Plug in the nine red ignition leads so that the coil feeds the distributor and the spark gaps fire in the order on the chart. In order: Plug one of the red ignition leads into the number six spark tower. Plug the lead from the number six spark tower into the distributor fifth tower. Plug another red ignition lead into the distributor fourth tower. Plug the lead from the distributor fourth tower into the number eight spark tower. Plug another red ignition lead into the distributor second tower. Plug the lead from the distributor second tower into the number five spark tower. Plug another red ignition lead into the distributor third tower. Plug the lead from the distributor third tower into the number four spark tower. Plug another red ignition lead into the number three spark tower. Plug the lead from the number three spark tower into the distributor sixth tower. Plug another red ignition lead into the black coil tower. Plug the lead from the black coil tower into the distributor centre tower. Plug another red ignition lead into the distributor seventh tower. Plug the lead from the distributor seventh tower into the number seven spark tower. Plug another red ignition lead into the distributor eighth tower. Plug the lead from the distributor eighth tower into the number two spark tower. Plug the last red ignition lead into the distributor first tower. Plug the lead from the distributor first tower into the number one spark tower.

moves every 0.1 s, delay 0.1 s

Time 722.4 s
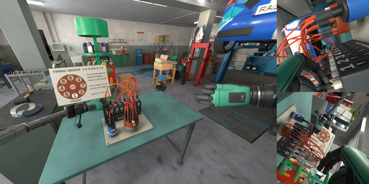C526 R568548340485531594402505483024t515527624i523566626m506567625r490540566l479539560e625525222 L438599399521531593403516517007t507464623i522445624m507440626r490457556l478458551e397558282 E500522

L497510501498500497500t512468485i499516493m498519491
L497506501499500494500t512467485
L497506501498499493500m498520490
L497506501498499493500
L497508501498500496500
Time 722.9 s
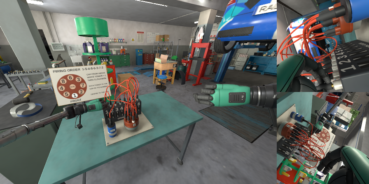C526 R568548340485532594402505483024t515527624i523566626m506567625r490540566l479539560e625525222 L438599398523531592404523516006t507464623i525446624m507440626r490457556l478458551e398560281 E500522

L498511501497500499500
L498512501
L498513501
L498513502t515468485
L498511502
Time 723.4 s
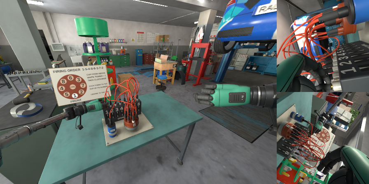C526 R568548340485532594402505483024t515527624i523566626m506567625r490540566l479539560e625525222 L438600399525531592405528516005t505464622i525447624m506439626r490457556l478458551e399561282 E500522

hold
hold
hold
L498508501501500505500t516467484i495514493m499521489
L499506501504500509500
L500504501506499511500e495494497
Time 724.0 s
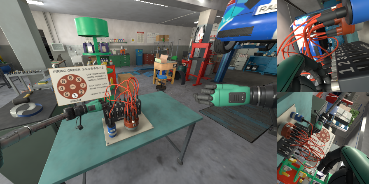C526 R568548340485532594402505483024t515527624i523566626m506567625r490540566l479539560e625525222 L438600399524531592405526516005t505464623i525447624m505439626r490457556l478458551e399561282 E500522

L500502501506499510500
L500501501506500510500
L500500500506500509500
L500499501504500506500t512464483i495517492m505519489
hold
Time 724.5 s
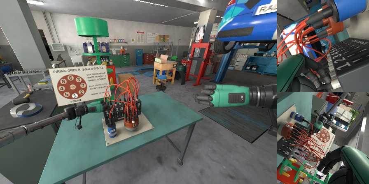C526 R568549340485532594402505482024t515527624i523566626m506567625r490540566l479539560e626525222 L439601398519525595402509518007t508466624i525446624m500442625r490457556l478458551e396559280 E500522

hold
L500500501t509464483i501515494m499516492
Li502514495m498514493
hold
Lt508464482i499516493m499515492
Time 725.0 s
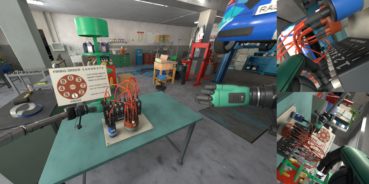C526 R568549340485532594402505483024t515527624i523566626m506567625r490540566l479539560e626525222 L439600398519523595402505518008t510466624i521445625m507442625r490457556l478458551e396559280 E500522

hold
L500500501
L500500501
Lt507465482i498517492m496514493
hold
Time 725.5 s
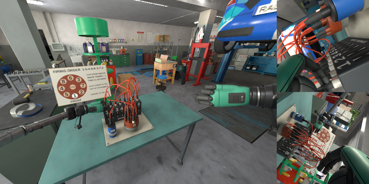C526 R568549340485532594402505483024t515527624i523566626m506567625r490540566l479539560e626525222 L439600398519523595402505518007t510466624i522445625m509442626r490457556l478458551e396559280 E500522

hold
L500499501t506465483m499516492
L500498501
L499498501
Li495517492m497514493
